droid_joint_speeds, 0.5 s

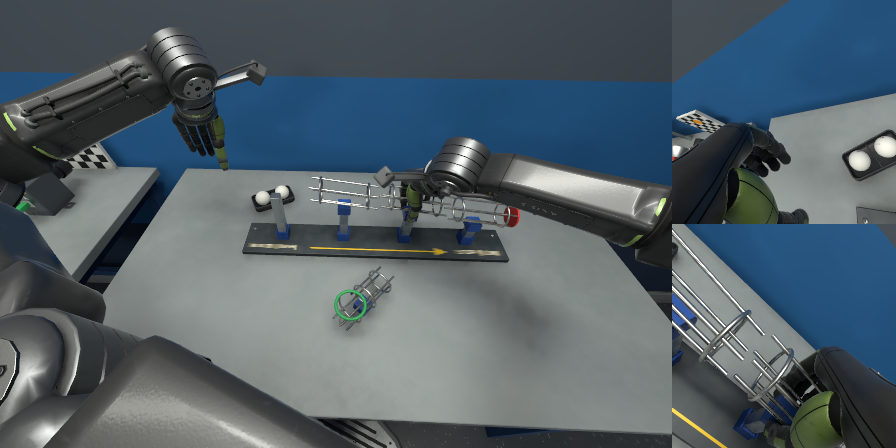R joints 93 15 -97 90 -120 63 -122, 537 52 963, 2 -4 -100, 89 45 0, 23, tips 16 25 124, 21 64 126, 4 63 125, -12 57 121, -28 64 109. L joints 97 78 -81 114 62 -104 82, 428 450 1062, -6 0 -100, -58 -82 4, 51, tips 15 -14 124, 22 -79 126, 4 -80 126, -13 -79 121, -27 -82 109. Torso joints 420. Base. Camera 95 34 1386, 60 27 -75, 40 -91 0

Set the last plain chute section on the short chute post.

[-0.03, 0.00, -0.02, -0.01, -0.04, -0.02, 0.01, 0.91, 0.000, 0.000, 0.000, 0.000, 0.000, 0.000, 0.000, 0.000, 0.000, 0.000, 0.000, 0.000, 0.000, 0.000, 0.000, 0.00, 0.00, 0.00, 0.00, 0.00, 0.00, 0.00, 0.47, 0.000, 0.000, 0.000, 0.000, 0.000, 0.000, 0.000, 0.000, 0.000, 0.000, 0.000, 0.000, 0.000, 0.000, 0.000, 0.000, 0.000, 0.000, 0.000]
